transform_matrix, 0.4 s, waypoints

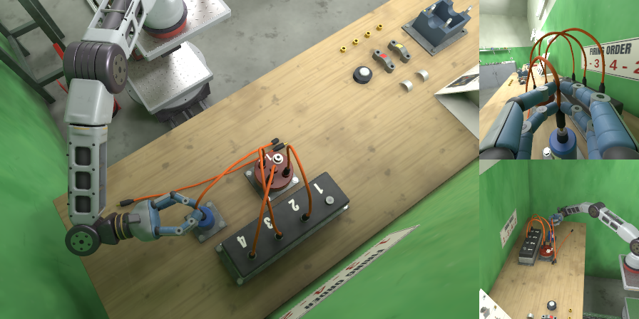R 957 -260 171, 37 93 1, 93 -37 -5, 3, tips 18 -10 145, 18 9 145, -18 9 145, -18 -9 145. Base. Camera 1145 -248 926, -29 18 -94, 56 83 -2
matrix: 0.045 0.928 0.371 0.957 -0.030 -0.370 0.929 -0.260 0.999 -0.053 0.011 0.171; gripper: 0.003; thumb: 0.018 -0.010 0.145; index: 0.018 0.009 0.145; middle: -0.018 0.009 0.145; ring: -0.018 -0.009 0.145
base: 0.000 0.000 0.000

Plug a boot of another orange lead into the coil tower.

matrix: 0.047 0.927 0.372 0.958 -0.032 -0.371 0.928 -0.260 0.998 -0.055 0.012 0.156; gripper: 0.000; thumb: 0.018 0.010 0.134; index: 0.018 -0.020 0.127; middle: -0.018 -0.021 0.127; ring: -0.018 0.019 0.127
